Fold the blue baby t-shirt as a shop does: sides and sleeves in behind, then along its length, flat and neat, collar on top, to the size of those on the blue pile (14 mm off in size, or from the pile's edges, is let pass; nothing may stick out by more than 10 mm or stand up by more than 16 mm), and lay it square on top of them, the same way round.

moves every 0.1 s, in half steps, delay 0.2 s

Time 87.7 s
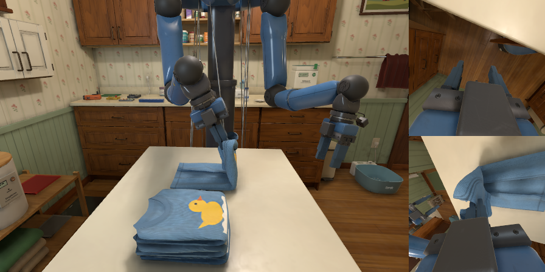C519 R516558393544590496411544508005e472529469 L597576403482598493489505599060e577535479

hold
hold
hold
hold
hold
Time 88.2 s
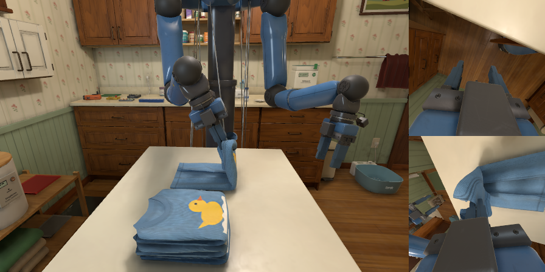C519 R516558393544590496411544508005e472529470 L597576403482598493489505599060e577535479

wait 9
R490500500499500493500
R480502501499500486500
R476506502499500486500
R477506503499500486500
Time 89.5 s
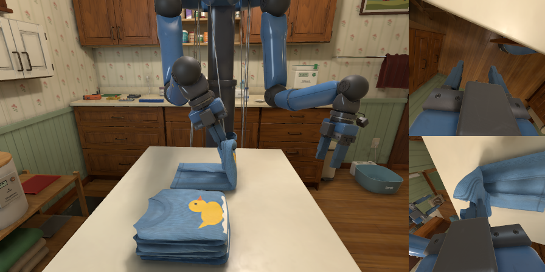C519 R515558393546589496411546507005e471529470 L597576403482598493489505599060e577535479

R478506502499500486500
R478508502499500486500
R478510502500500487500
R478510502498500488500
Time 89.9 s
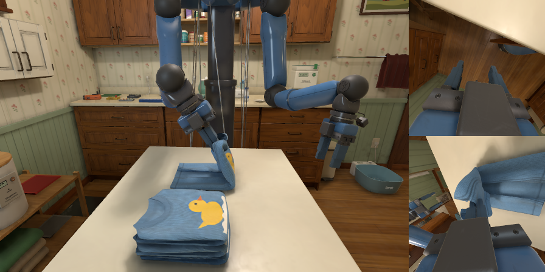C519 R510559394555583495417555507005e468531473 L597576403482598493489505599060e577535479

R480512501498500488500
R481512502500500487500
R481512502500500487500
R483514501500500490500
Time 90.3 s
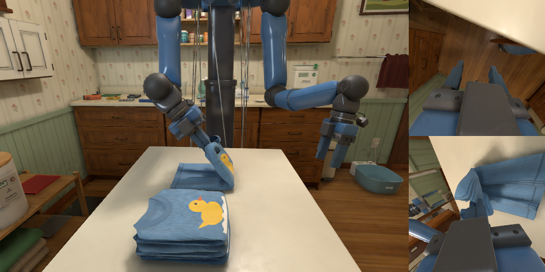C519 R505562394563578494423563506005e465532476 L597576403482598493489505599060e577535479

R483516501498500491500
R486516501498500491500
R486516501500500490500
R486516501501500492500
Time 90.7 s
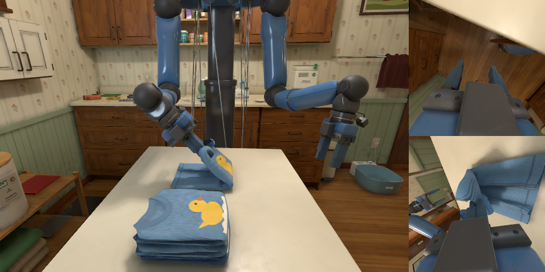C519 R501565395569572494428569506005e463532477 L597576403482598493489505599060e577535479

R487516503499500493500
R491514502499500493500
R494510499
hold
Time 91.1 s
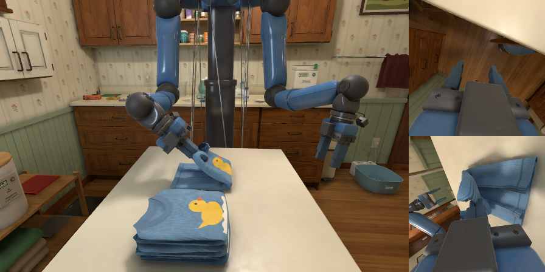C519 R498569395573568494432574505005e462532478 L597576403482598493489505599060e577535479

hold
hold
hold
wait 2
R498504501
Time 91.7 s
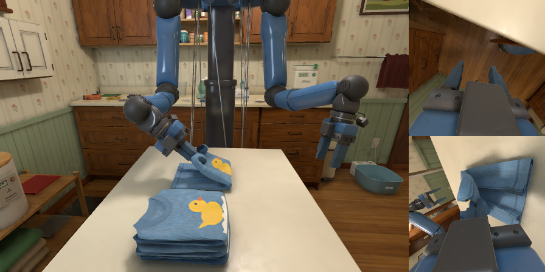C519 R498570395574567494434575505005e461532478 L597576403482598493489505599060e577535479

R496508501500500497500
R493510501499500496500
R494508499499500496500
R494510499
R494508499500500497500
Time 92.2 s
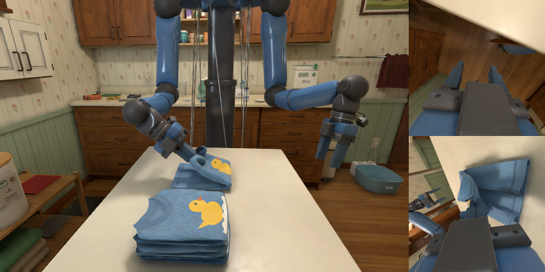C519 R497571395575565494435576505005e461532478 L597576403482598493489505599060e577535479

R496508501
R496508501500500497500
R496508501
R496508501499500498500
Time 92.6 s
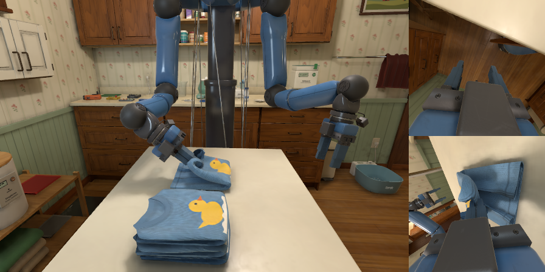C519 R496574395576564494436577505005e461532478 L597576403482598493489505599060e577535479

R497508503499500498500
R497508503
hold
hold
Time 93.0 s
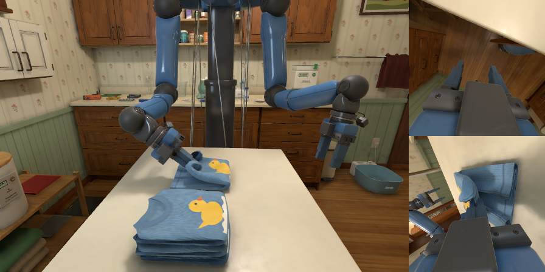C519 R495576395577563494437578505005e460532478 L597576403482598493489505599060e577535479

R500500500
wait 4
R497498500
hold
hold
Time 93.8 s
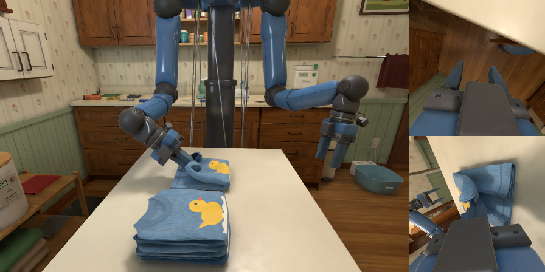C519 R494576395577563494437578505005e460532478 L597576403482598493489505599060e577535479

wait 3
R500498500
R498496501
R496494501
R494496502
R493498501
